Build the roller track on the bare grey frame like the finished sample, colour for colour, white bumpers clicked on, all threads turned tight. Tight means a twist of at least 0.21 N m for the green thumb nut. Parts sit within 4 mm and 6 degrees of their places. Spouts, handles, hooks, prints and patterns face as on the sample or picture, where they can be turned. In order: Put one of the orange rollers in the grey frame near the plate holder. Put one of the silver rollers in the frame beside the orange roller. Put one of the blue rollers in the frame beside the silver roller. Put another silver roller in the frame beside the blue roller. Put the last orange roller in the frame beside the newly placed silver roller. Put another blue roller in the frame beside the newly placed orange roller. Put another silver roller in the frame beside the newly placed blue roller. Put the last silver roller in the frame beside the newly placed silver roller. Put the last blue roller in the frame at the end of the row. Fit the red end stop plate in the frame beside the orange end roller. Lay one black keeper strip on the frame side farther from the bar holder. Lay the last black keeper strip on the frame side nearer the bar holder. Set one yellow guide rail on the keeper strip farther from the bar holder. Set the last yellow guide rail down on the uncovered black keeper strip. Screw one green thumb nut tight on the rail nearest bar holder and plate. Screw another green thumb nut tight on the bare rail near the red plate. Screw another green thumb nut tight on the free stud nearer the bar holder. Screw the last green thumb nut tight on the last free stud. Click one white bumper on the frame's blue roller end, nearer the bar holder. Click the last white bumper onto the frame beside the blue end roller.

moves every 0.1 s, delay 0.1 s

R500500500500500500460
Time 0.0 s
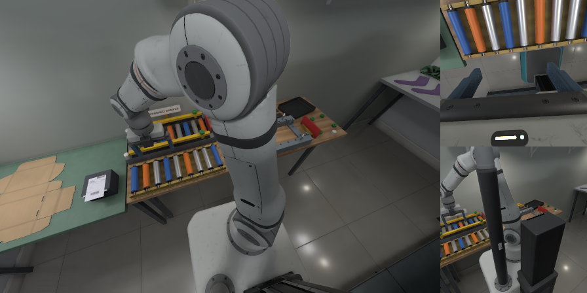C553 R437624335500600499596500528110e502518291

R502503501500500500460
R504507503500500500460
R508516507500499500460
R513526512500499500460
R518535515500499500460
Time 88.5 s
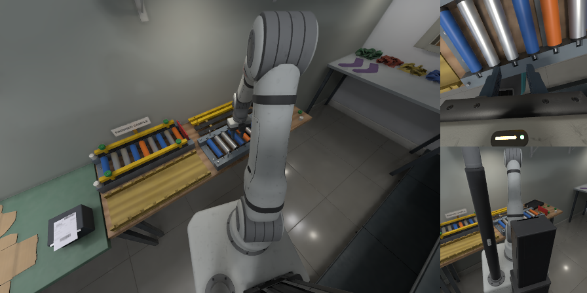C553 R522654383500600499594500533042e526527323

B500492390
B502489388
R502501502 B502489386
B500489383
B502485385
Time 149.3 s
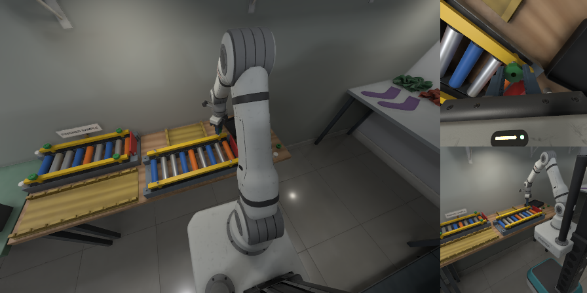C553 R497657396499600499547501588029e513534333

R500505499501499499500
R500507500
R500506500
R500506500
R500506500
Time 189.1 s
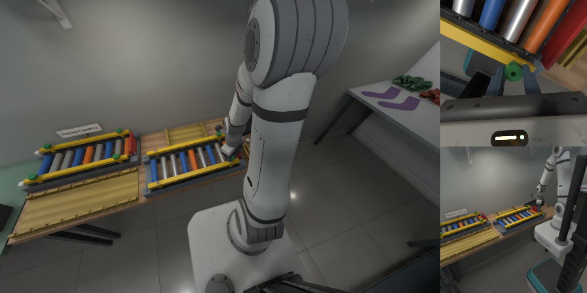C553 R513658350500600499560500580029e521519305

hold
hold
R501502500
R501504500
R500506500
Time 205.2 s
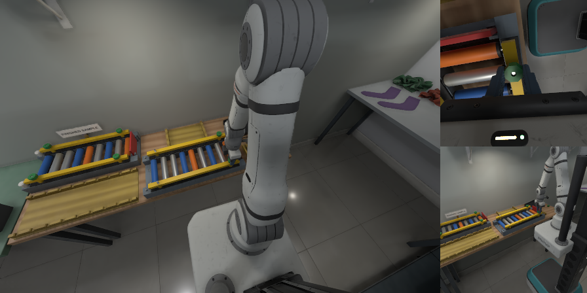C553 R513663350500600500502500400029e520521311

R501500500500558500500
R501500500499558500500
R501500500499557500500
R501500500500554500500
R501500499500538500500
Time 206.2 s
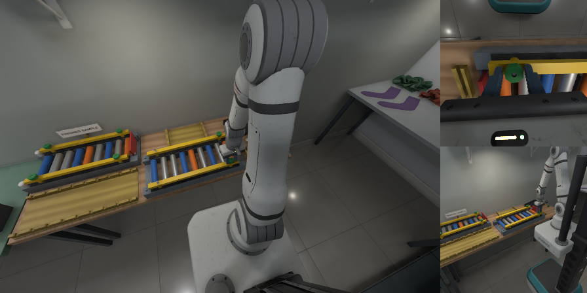C553 R513664350500600499407500462037e520521311

R500500500500477500500
R500499500500456500500
R500499500500444500500
R500500500500442500500
R500500500500442500500
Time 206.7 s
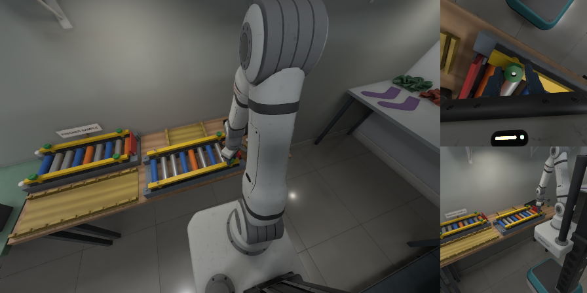C553 R513663350500600499457499410037e520521311

R500500500500443500500
R500500500500443500500
R500500500500442500500
R500500500499442500500
R500500500499442500500
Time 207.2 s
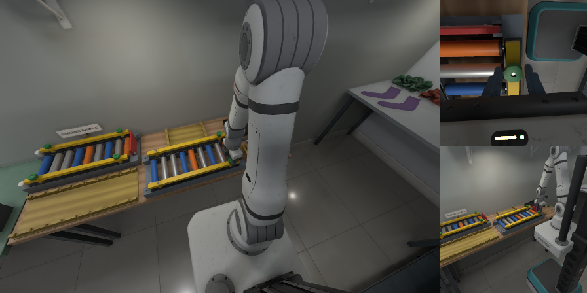C553 R513664350500600499557499418037e520521311

R500500500500443500500
R500500500500443500500
R500499500500442500500
R500499500500442500500
R500500500500442500500
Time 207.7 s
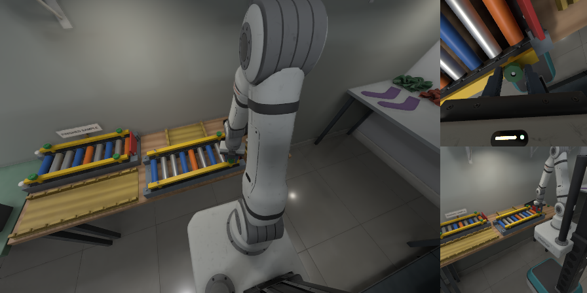C553 R513663350500600500600500508037e520521311

R500500500500442500500
R500500500499443500500
R500500500499443500500
R500500500500442500500
R500500500500442500500
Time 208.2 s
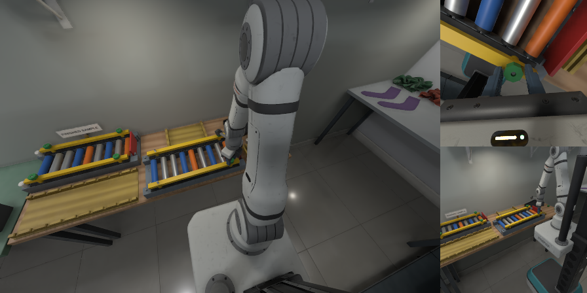C553 R513664350500600499543501590037e520521311

R500500499500443500500
R500500500500443500500
R500499500500442500500
R500499500500442500500
R500500500500442501500
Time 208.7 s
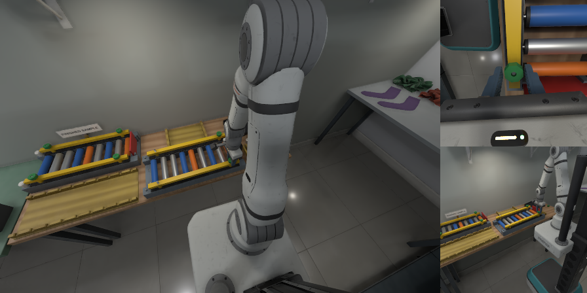C553 R513663350500600499443501582037e520521311

R500500500500446501485
R501500500500462500500
R500500500500480500500
R500500499500492500500
hold
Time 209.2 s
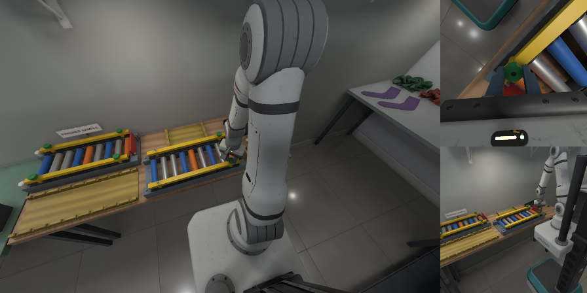C553 R513663350500600499407500537029e520521311

hold
hold
R500500499500500500490
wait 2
R500500499500524500500
R500500499500547500500
R500500499500558500500
R500500499500558500500
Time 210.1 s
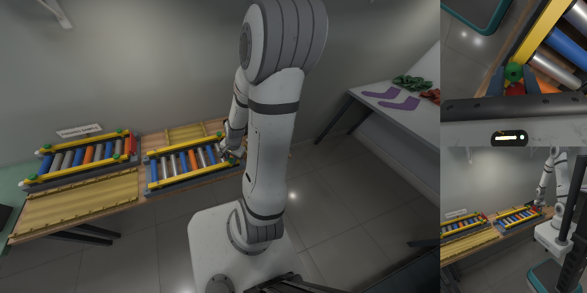C553 R513664350500600499430501572029e520521311

R500500499500558500500
R500500499500558500500
R500500500500558500500
R500500500500558500500
R500500500500558500500
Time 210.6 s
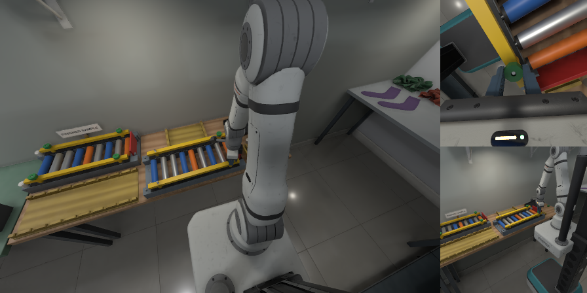C553 R513664350500600499528501596029e520521311

R500500500500558500500
R500500500500558500500
R500500500500557500500
R500500500500557500500
R500500500500558500500
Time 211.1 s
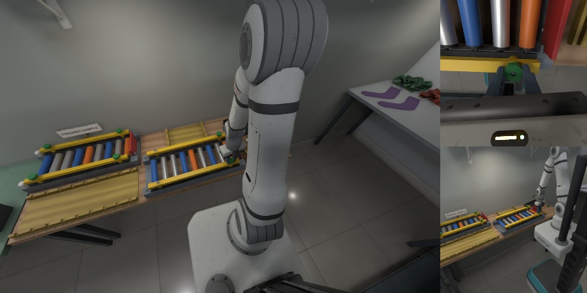C553 R513664350500600499597500524029e520521311

R501500500500558500500
R501500500500558500500
R501500500500558500500
R501500500500558500500
R501500500500557500500
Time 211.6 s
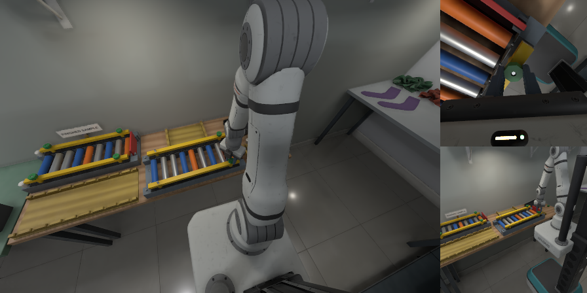C553 R513664350500600499577500436029e520521311

R501500500500557500500
R501500500500558500500
R501500500500558500500
R501500500500558500500
R501500500500558500500
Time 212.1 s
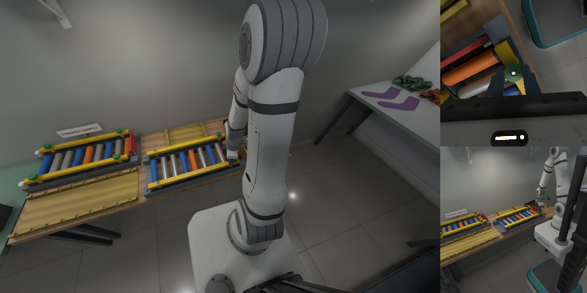C553 R513664350500600500473500404029e520521311

R501500499500558500500
R501500499500555500500
R501500499500539500500
R501500499500521500510
R501500499500508500508
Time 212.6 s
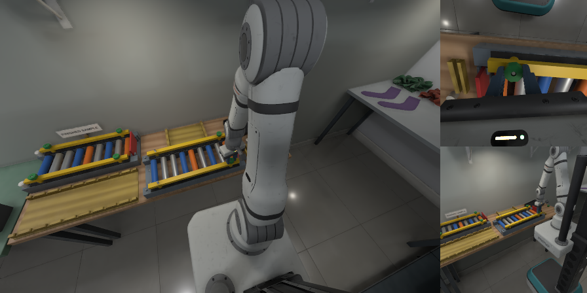C553 R513664350500600499409500459029e520521311

hold
R500500500500500500500
R500500500500496500500
R500500500500477500500
R500500500500456500500
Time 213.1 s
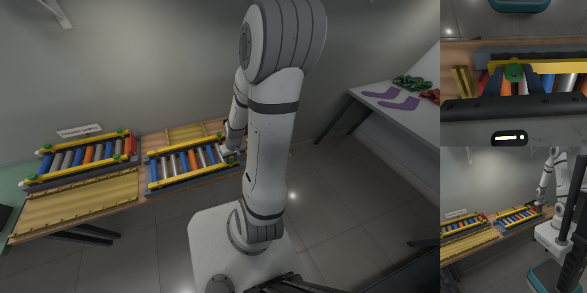C553 R513664350500600499409500458037e520521311

R500500500500444500500
R500500500500442500500
R500499500500442500500
R500499500500443500500
R500500500499443500500
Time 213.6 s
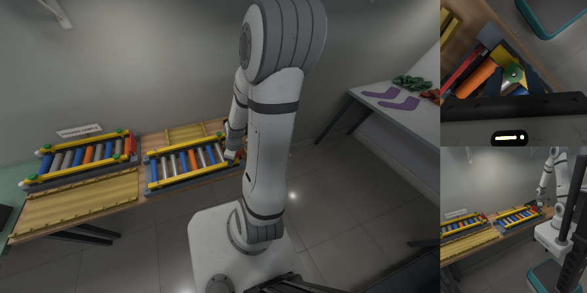C553 R513664350500600500487500401037e520521311

R500500500499442500500
R500500500500442500500
R500500500500443500500
R500500500500443500500
R500500500500442500500
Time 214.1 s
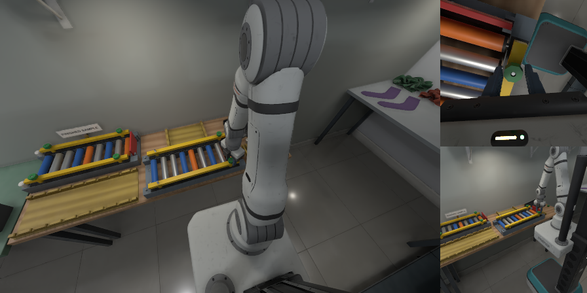C553 R513664350500600499579499438037e520521312

R500500500500442500500
R500499500500442500500
R500500500499442500500
R501500500499443500500
R500500500500443500500
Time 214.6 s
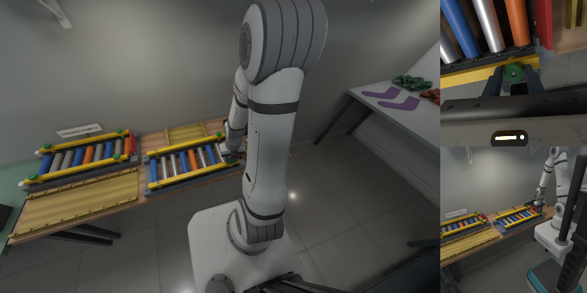C553 R513664350500600499593500538037e520522312

R500500500500442500500
R500500499500442500500
R500500500500442500500
R500499500500443500500
R500499500500443500500
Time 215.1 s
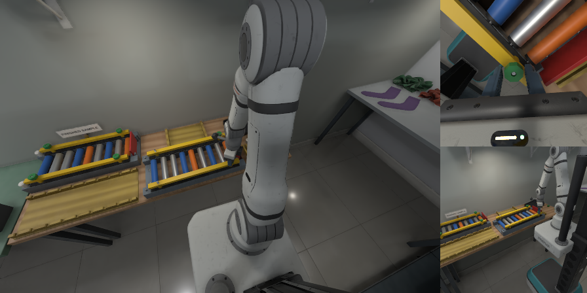C553 R513664350500600499514501599037e520521311

R500500500500442500500
R500500500500442500500
R500500500500442500500
R500500500500446500485
R500500500500462500500
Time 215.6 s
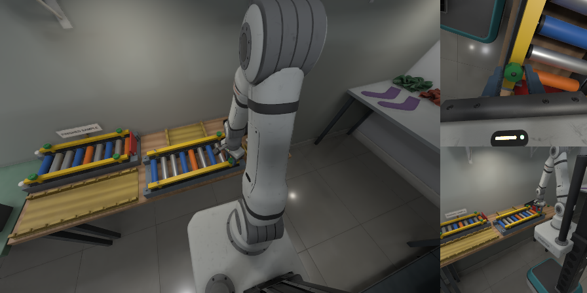C553 R513664350500600499421501562037e520521311

R500500500500480500500
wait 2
R501500500500500500500
hold
R501500500500500500490
hold
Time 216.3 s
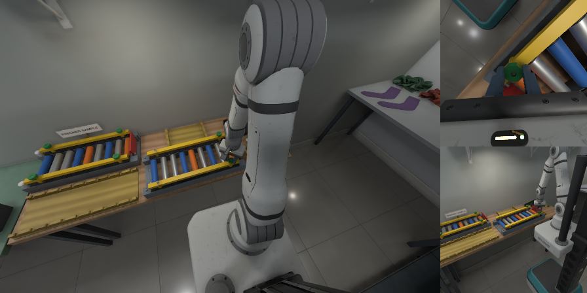C553 R513664350500600499408501538029e520521312

hold
R501500500500523500500
R501500500500547500500
R501500500500558500500
R501500500500558500500
R501500500500558500500
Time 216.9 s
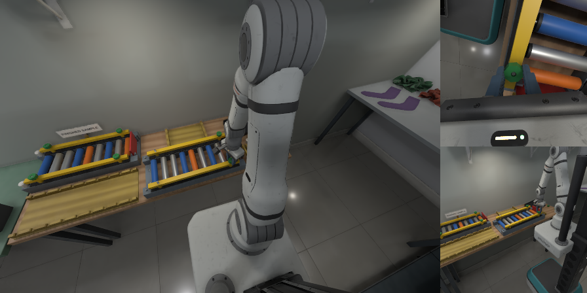C553 R513664350500600499457501590029e520522312

R501500500500559500500
R501500500500559500500
R501500500500559500500
R501500500500559500500
R501500500500559500500
